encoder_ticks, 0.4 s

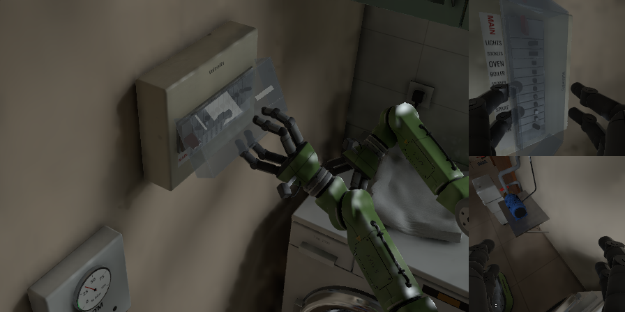R joints 28 23 73 13 97 -129 65, 637 -283 1108, 35 66 -66, 85 -52 -7, 126, tips 18 -74 147, 18 74 147, -18 74 147, -18 -74 147. L joints -31 12 90 10 63 37 83, 724 -38 1414, 88 6 47, -46 -3 89, 60, tips 18 37 147, 18 -39 147, -18 -38 147, -18 38 146. Torso joints 726. Camera 225 824 2103, 42 -67 -61, -84 -55 2
2370,2308,2883,2194,3146,583,2792,126,18,-74,147,18,74,147,-18,74,147,-18,-74,147,1697,2182,3073,2166,2765,2471,2991,60,18,37,147,18,-39,147,-18,-38,147,-18,38,146,726

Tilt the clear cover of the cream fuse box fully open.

2370,2312,2877,2194,3144,586,2790,126,18,-74,147,18,74,147,-18,74,147,-18,-74,147,1660,2196,3153,2235,3074,2520,2601,58,18,38,147,18,-36,147,-18,-38,146,-18,38,146,726
